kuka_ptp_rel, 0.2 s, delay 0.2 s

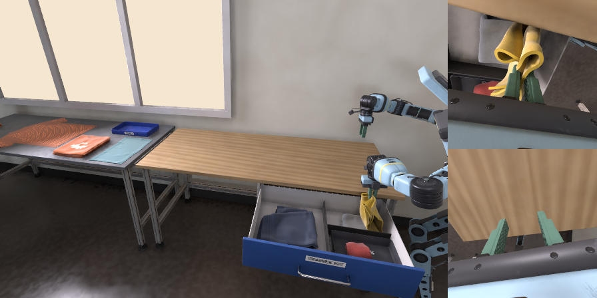R joints 118 32 -74 94 95 -102 46, 522 -136 379, -4 9 -99, 30 -95 -10, 50. L joints 102 62 -88 122 82 -86 -12, 398 273 199, -10 -2 -100, -95 -29 10, 9. Torso joints 384. Base. Camera 455 1591 1031, 49 -76 -44, -85 -53 -3

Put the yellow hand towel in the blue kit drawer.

L: PTP_REL {A1 -0.88, A2 -2.03, A3 -0.07, A4 -5.46, A5 -0.02, A6 0.66, A7 -3.62}
L: GRIP(4.0)
